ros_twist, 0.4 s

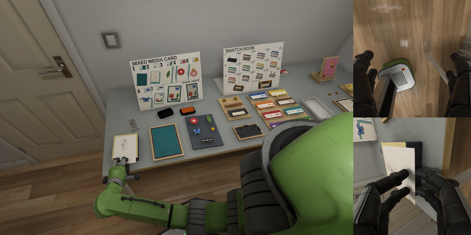R 499 47 844, 77 -26 -59, -56 19 -81, 9, tips 18 -12 146, 18 12 147, -18 13 146, -18 -12 147. L 363 511 985, 8 3 -100, 93 -37 6, 126, tips 18 74 147, 18 -74 147, -18 -74 147, -18 74 147. Base. Head -27 51. Camera 100 -32 1583, 56 -29 -78, -45 -89 0

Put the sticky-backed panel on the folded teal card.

right_twist: {linear: {x: -0.008, y: 0.004, z: -0.002}, angular: {x: -0.14, y: -0.39, z: 0.00}}
right_gripper: {position: 0.000}
right_thumb: {thumb_x: 0.000, thumb_y: 0.008, thumb_z: 0.000}
right_index: {index_x: 0.000, index_y: -0.014, index_z: 0.000}
right_middle: {middle_x: 0.000, middle_y: -0.011, middle_z: 0.000}
right_ring: {ring_x: 0.000, ring_y: 0.014, ring_z: 0.000}
left_twist: {linear: {x: 0.000, y: 0.000, z: 0.000}, angular: {x: 0.00, y: 0.00, z: 0.00}}
left_gripper: {position: 0.126}
left_thumb: {thumb_x: 0.000, thumb_y: 0.000, thumb_z: 0.000}
left_index: {index_x: 0.000, index_y: 0.000, index_z: 0.000}
left_middle: {middle_x: 0.000, middle_y: 0.000, middle_z: 0.000}
left_ring: {ring_x: 0.000, ring_y: 0.000, ring_z: 0.000}
cmd_vel: {linear: {x: 0.000, y: 0.000}, angular: {z: 0.000}}
head: {pan: 0.00, tilt: 0.00}
